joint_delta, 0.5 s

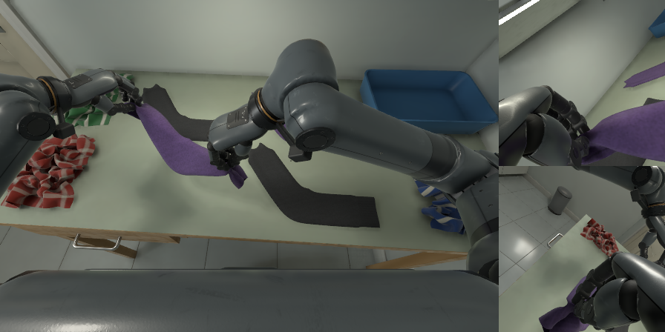R joints 41 44 -44 143 70 -79 2, 348 33 980, 1 0 -100, 3 100 0, 0, tips 17 51 122, 25 60 124, 6 48 125, -13 49 121. L joints -13 58 10 136 64 -53 2, 500 280 977, 27 -17 -95, -82 47 -32, 0, tips 18 -49 118, 25 -64 123, 6 -61 123, -14 -61 121. Torso joints 633. Base. Head 0 60. Camera 117 -1 1370, 50 0 -87, 0 -100 0

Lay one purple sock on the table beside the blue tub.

R500509517501519495494500t504521489i498487495m500491494r500501500 L507495493504491506508500t502488494i499510497m500505498r500500500 B500500500 E500500
